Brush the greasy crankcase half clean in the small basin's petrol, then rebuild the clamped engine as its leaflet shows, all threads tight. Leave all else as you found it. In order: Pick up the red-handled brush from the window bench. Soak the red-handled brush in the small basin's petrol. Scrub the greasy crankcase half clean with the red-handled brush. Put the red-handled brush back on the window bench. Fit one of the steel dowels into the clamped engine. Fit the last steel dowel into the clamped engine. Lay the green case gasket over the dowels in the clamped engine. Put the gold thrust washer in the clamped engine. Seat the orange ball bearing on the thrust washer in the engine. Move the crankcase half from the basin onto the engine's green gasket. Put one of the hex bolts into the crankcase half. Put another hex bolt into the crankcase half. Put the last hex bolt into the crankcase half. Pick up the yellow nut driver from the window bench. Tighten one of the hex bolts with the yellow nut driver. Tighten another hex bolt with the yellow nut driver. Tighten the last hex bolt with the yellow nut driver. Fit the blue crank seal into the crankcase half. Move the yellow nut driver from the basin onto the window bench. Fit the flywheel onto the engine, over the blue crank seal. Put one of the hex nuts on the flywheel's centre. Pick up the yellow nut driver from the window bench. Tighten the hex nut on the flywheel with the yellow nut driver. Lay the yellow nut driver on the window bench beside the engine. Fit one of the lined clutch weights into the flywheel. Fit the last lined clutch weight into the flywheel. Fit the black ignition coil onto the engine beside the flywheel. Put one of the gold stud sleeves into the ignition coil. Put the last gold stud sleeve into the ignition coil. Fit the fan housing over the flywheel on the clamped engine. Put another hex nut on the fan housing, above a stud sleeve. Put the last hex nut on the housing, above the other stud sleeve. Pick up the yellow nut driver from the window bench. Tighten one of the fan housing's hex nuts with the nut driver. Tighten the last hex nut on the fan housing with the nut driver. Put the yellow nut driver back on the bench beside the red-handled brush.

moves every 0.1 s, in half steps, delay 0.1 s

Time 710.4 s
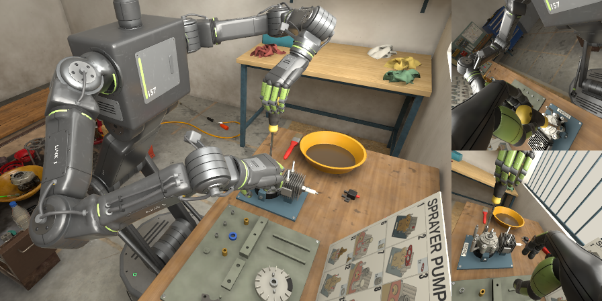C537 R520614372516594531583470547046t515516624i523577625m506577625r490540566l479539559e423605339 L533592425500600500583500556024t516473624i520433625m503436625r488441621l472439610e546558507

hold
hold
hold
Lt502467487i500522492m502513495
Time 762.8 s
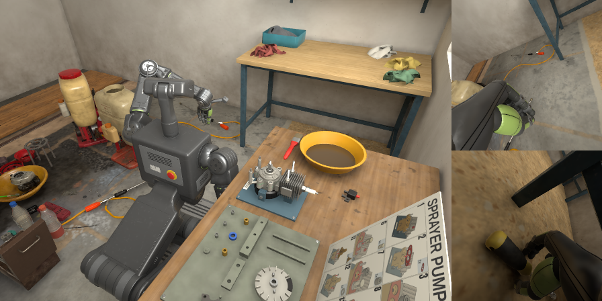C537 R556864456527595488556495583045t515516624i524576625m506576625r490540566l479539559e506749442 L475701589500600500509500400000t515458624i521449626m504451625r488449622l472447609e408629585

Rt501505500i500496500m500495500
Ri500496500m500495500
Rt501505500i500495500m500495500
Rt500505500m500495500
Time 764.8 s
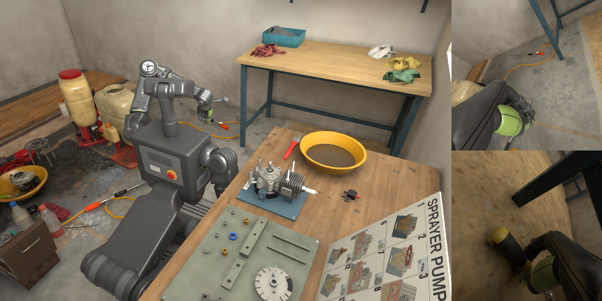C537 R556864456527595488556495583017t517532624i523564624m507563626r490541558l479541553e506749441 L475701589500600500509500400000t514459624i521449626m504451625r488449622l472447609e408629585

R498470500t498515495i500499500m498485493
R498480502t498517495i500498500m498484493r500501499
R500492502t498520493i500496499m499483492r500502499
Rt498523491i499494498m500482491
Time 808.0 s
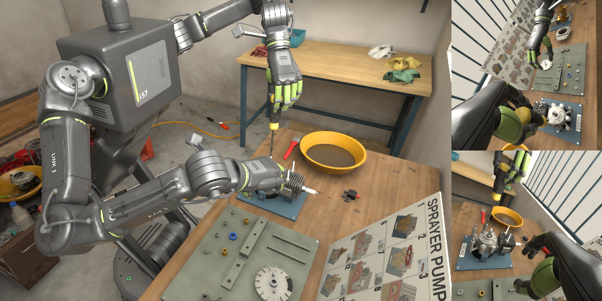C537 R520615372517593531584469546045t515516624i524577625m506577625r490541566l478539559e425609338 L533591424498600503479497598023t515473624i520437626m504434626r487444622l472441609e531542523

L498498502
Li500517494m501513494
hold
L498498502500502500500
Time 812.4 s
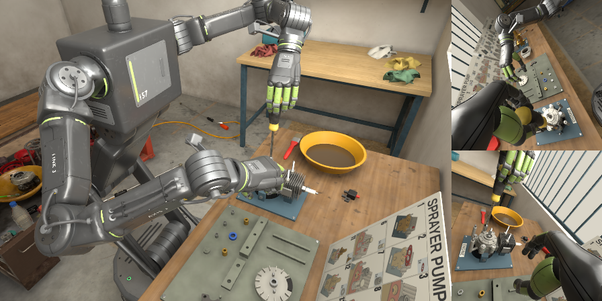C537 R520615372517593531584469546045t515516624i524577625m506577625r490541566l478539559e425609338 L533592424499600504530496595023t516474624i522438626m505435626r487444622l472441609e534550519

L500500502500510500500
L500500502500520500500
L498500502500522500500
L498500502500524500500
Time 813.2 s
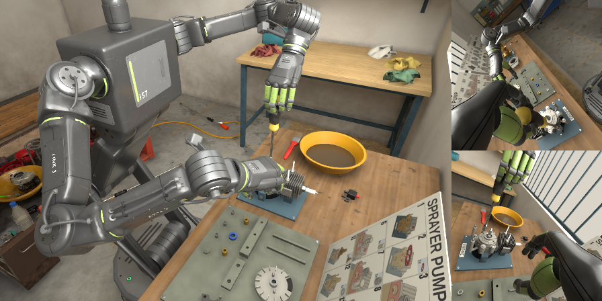C537 R520615372517593532584469546045t515516624i524577625m506577625r490541566l478539559e425609338 L533592425500600504552497585023t516474624i522438626m505435626r487444622l472441609e536553515

hold
hold
L498500504498510500500
L498500504498520500500
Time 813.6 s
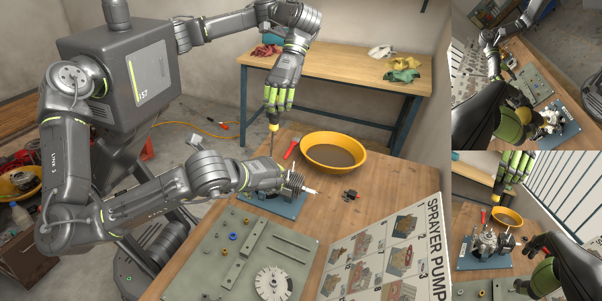C537 R520615372517593531584469546045t515516624i524577625m506577625r490541566l478539559e425609338 L533592425500600504554496584023t516474624i522438626m505435626r487444622l472441609e536552515

L500500502500522500500
L500500502500522500500
L498500502500522500500
L498500502500520500500
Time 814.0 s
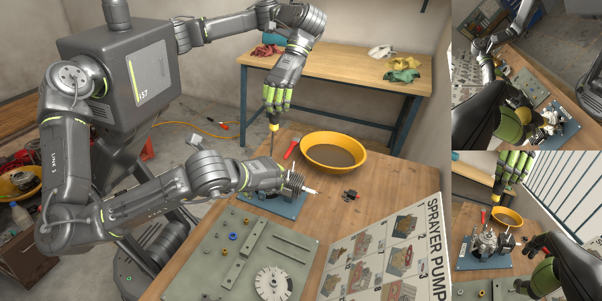C537 R520615372517593531584469546045t515516624i524577625m506577625r490541566l478539559e425609338 L533592425501600504567497575023t516474624i522438626m505435626r487444622l472441609e536554512

L498500502500514500500
hold
hold
hold
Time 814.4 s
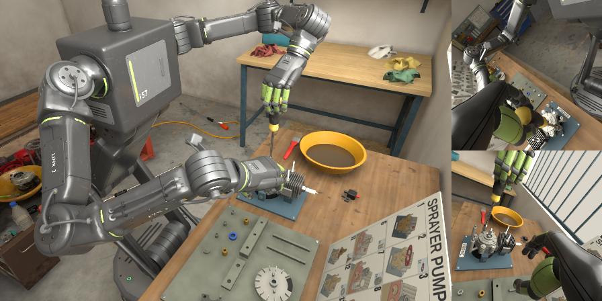C537 R520615372517593532584469546045t515516624i524577625m506577625r490541566l478539559e425609338 L533592425501600504574497567023t516474624i522438626m505435626r487444622l472441609e537555509

L498500502500502500500
L498502502
L500502502500502500500
L500504502500502500500
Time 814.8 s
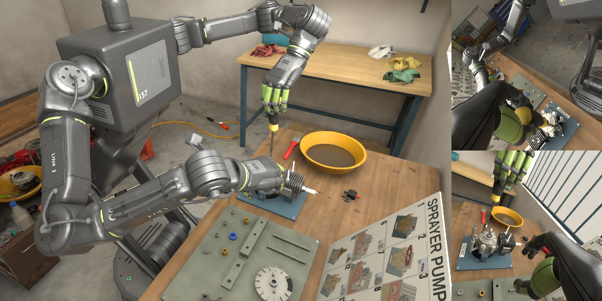C537 R520615372517593531584469546045t515516624i524577625m506577625r490541566l478539559e425609338 L532592425501600504575497566023t516474624i522438626m505435626r487444622l472441609e537555509

L500504502500502500500
L500504502
hold
Lt501473491
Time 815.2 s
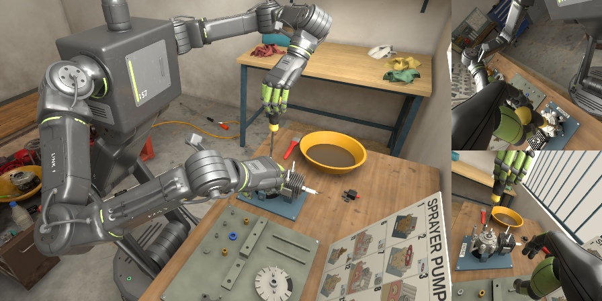C537 R520615372517593531584469546045t515516624i524577625m506577625r490541566l478539559e425609338 L533592425501600504576496565023t516474624i522438626m505435626r487444622l472441609e537555508

hold
hold
L498500502500494500500
L498498502500488500500
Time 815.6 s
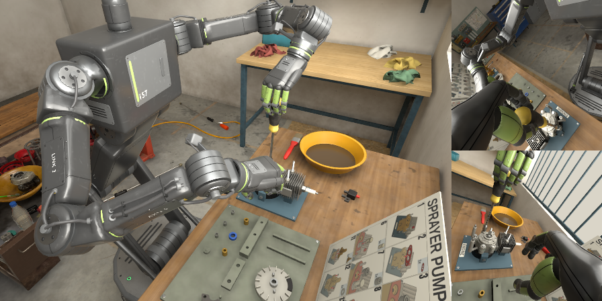C537 R520615372517593532584469546045t515516624i524577625m506577625r490541566l478539559e425609338 L533593425501600504576496565023t515474624i522438626m505435626r487444622l472441609e537555508

L498498502498486500500
L498498502498486500500
L498498502500486500500e497490510
L500498500500488500500
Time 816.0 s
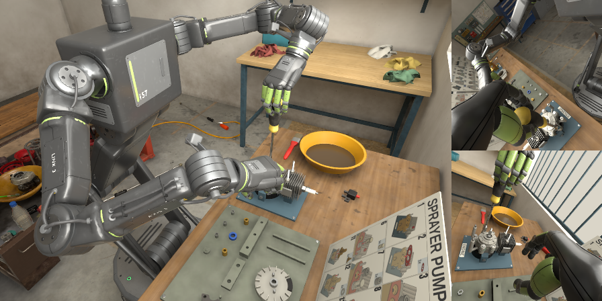C537 R520615372517593531584469546045t515516624i524577625m506577625r490541566l478539559e425609338 L533593425501600504569497572023t513474624i522438626m505434626r487444622l472441609e537555510

L500498500500492500500
L498498502t506473491m500514494
hold
hold
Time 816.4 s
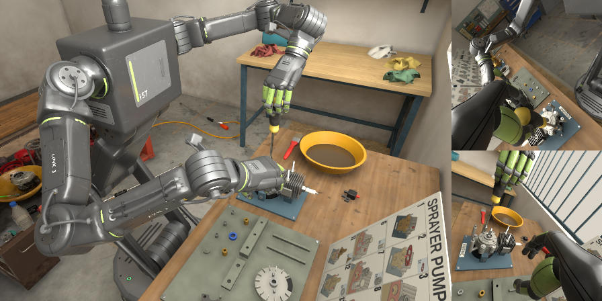C537 R520615372517593532584469546045t515516624i524577625m506577625r490541566l478539559e425609338 L533593425501600504565496576023t512474624i522438626m505434626r487444622l472441609e536554512

Lt505479494i499512496m500511496
Lt502493499i499504499m500504499
Lt500501500i500499500m500499500r500499500l500499500
Lt500503500i500497500m500497500r500496500l500496500
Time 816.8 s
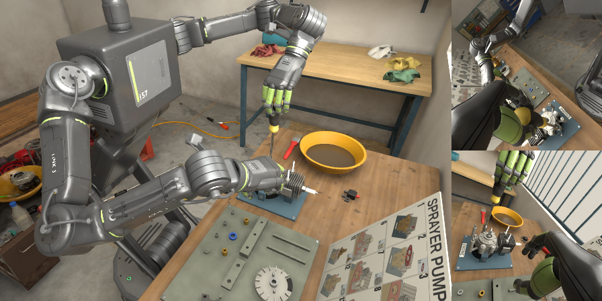C537 R520615372517593531584469546045t515516624i524577625m506577625r490541566l478539559e425609338 L533593425501600504565496576024t512475624i522438626m505433626r487444622l472441609e536554512

Lt500504500i500495500m500495500r500494500l500494500
Lt502511499i500483499m500487499r500481500l500484501
Lt502508500i499487500m499491499l500485500
Lt502504500m499496499l501489500
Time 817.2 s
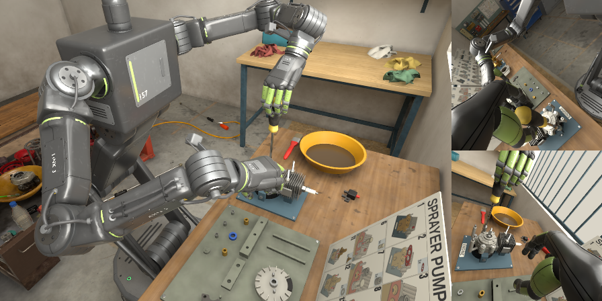C537 R520615372517593531584469546045t515516624i524577625m506577625r490541566l478539559e425609338 L533593425501600504565496576033t512479624i522433626m505429626r487438622l472436609e536554512

Lt501499500r500496500l500494499
Lm500501500
Lr500499500
L500498502500494500500
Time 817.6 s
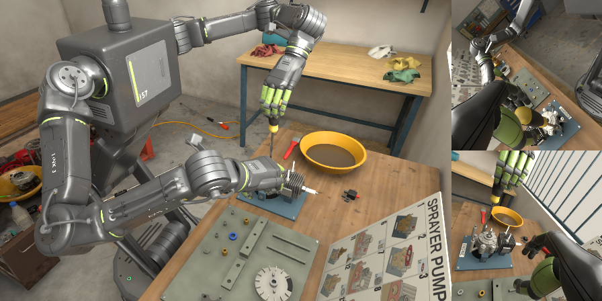C537 R520615372517593531584469546045t515516624i524577625m506577625r490541566l478539559e425609338 L533593425501600504565496576047t514484624i521422626m504422625r487423622l472421609e536554512

L498498502498484500500
L498498502498456498500
L498498502498430498500
L498498504498418500500e481462546
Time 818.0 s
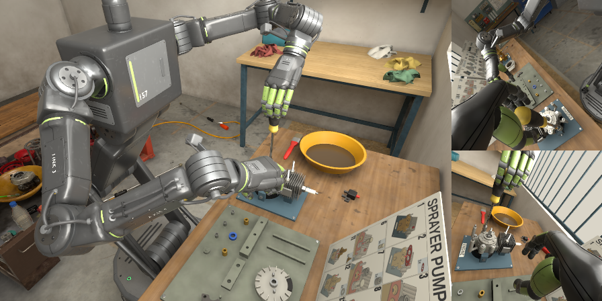C537 R520616372517593532584469546045t515516624i524577625m506577625r490541566l478539559e425609338 L533593424501600504551497586047t515484624i521422626m504422625r487422622l472420609e535553516

L496496502498416500500
L496496500498416500500e478446522
L498498500498418500500
L498498500498418498500
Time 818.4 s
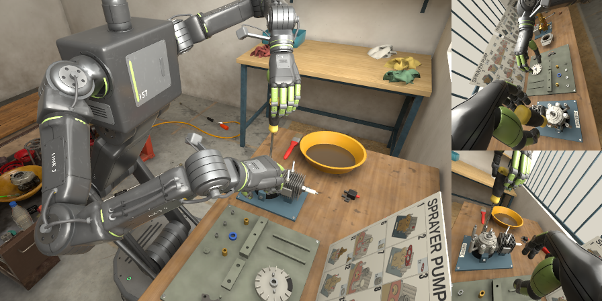C537 R520615372517593531584469546045t515516624i524577625m506577625r490541566l478539559e425609338 L533593425499600502490498600047t515484624i521422626m504422625r487422622l472420609e531543524

L498496500498418498500
L500496500498416498500e485442454
L500498500500410498500
L500498500500402498500e483444414
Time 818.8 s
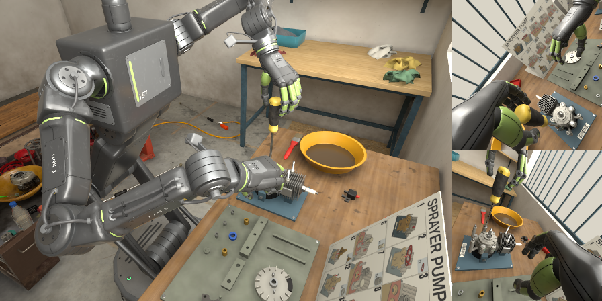C537 R520615372517593531584469546045t515516624i524577625m506577625r490541566l478539559e425609338 L533593424500600500434500575047t515484624i521422626m504422625r487422622l472420609e527532519

L500498500500396500500
L500496500502394500500e477462395
L500498502502402500500
L500498502502418500500
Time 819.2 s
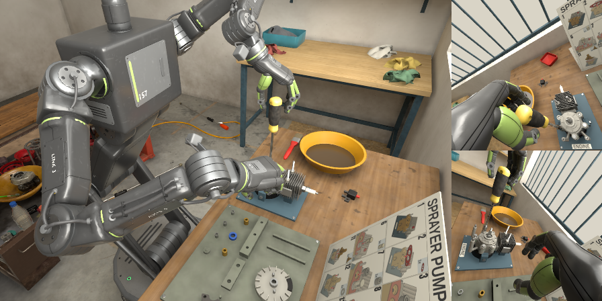C537 R520616372517593531584469546045t515516624i524577625m506577625r490541566l478539559e425609338 L533592424500600499400500508047t515484624i521422626m504422625r487422622l472420609e523521499

L500498502502444500500
L498498504500474500500
hold
hold
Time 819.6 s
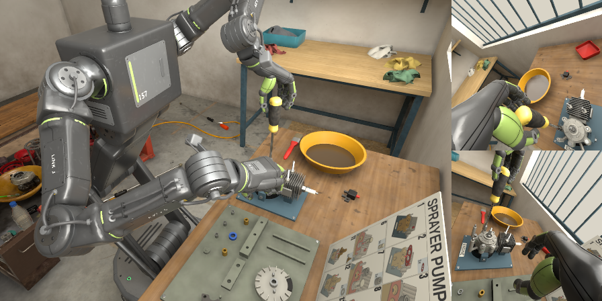C537 R520616372517593532584469546045t515516624i524577625m506577625r490541566l478539559e425609338 L533592424501600500406500465047t515484624i521422626m504422625r487422622l472420609e521520488

hold
hold
L498500498
L498500496
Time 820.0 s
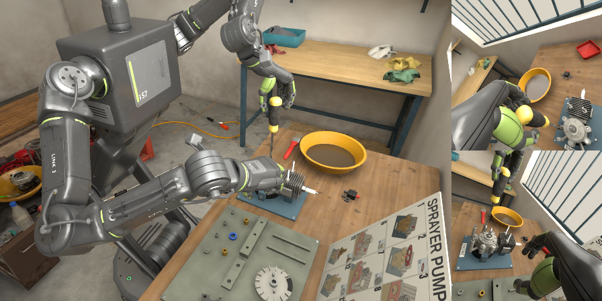C537 R520615372517593532583469546045t515516624i524577625m506577625r490541566l478539559e425609338 L533592424501600499406500465047t515484624i521422626m504422625r487422622l472420609e521520488

hold
hold
hold
hold
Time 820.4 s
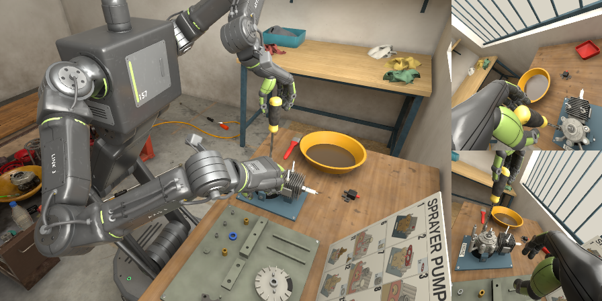C537 R520615372517593532584469546045t515516624i524577625m506577625r490541566l478539559e425609338 L533592423500600500406500465047t515484624i521422626m504422625r487422622l472420609e521521487

hold
L499498506
hold
hold
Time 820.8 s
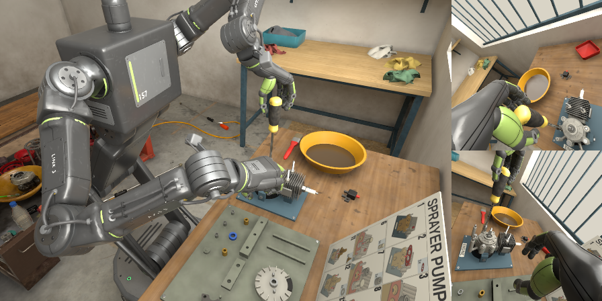C537 R520615372517593532584469546045t515516624i524577625m506577625r490541566l478539559e425609338 L533592423500600500406500465047t515484624i521422626m504422625r487422622l472420609e521521487

hold
Lt500495500i500506499m500505500r500505500l500506500
hold
Li500505500m500505500r500505500l500506500
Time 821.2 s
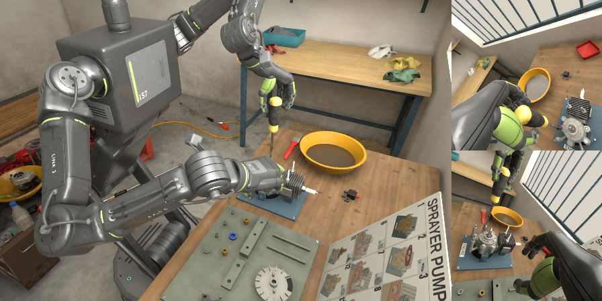C537 R520615372517593532584469546045t515516624i524577625m506577625r490541566l478539559e425609338 L533592423500600500406500465044t515483624i521424625m504424625r487423622l472422609e521521487

Lt500497500i500504500m500505500r500505500l500505500
Lt500497500i500504500m500505500r500505500l500505500
Lt500497500i500504500m500505500r500506500l500505500
Lt500497500i500504500m500505500r500506500l500505500
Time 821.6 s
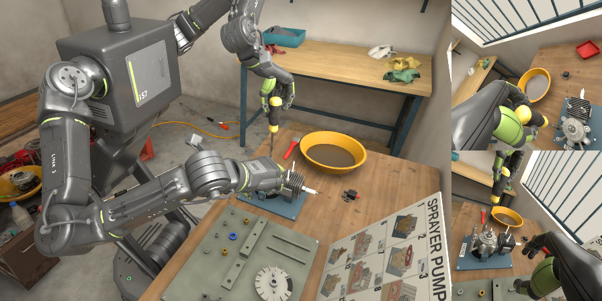C537 R520615372517593532584469546045t515516624i524577625m506577625r490541566l478539559e425609338 L533592423500600500406500465032t515478624i521430625m504431625r487431622l472430609e521521487

Lt500497500i500504500m500505500r500506500l501505500
Lt500496500i500504500m500505500r500506500l501505500
Lt500501500i500502500m500499500r500506500l500505500
Lt501485496i500506498m500503498r500501500l500502500
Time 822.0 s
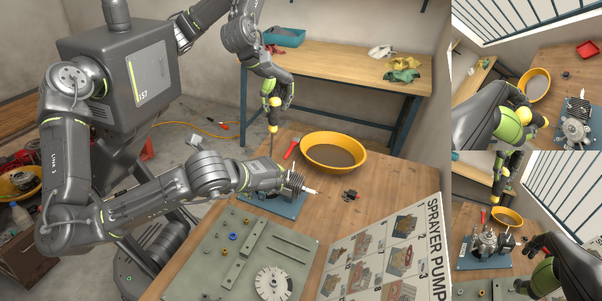C537 R520615372517593532584469546045t515516624i524577625m506577625r490541566l478539559e425609338 L533592423500600500406500465026t515476624i521434625m504436626r487438622l473436609e521521487

Lt503469489i499514495m500508496
Lt505458482i499521492m500512495l500499500
Lt505462483m501513495
Lt504468487i500519493r500501500l500501500
